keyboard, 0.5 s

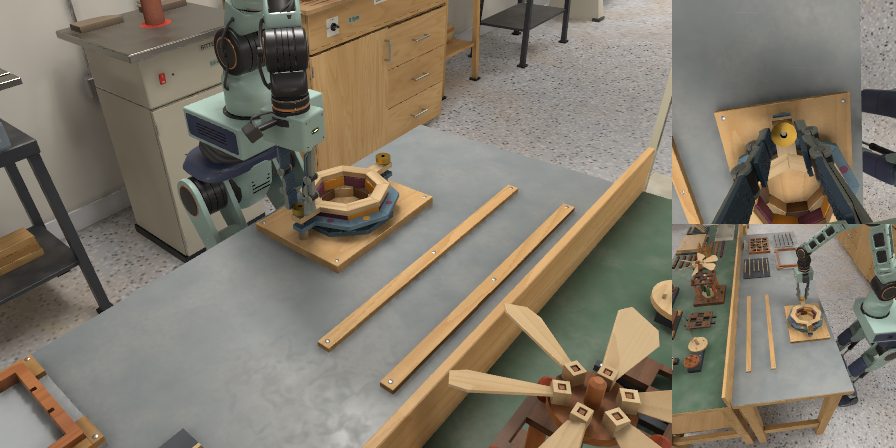R -98 559 902, -1 100 0, -81 -1 58, 30. Base. Camera 662, -3 56 83, 100 5 0

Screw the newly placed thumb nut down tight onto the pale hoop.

> z10
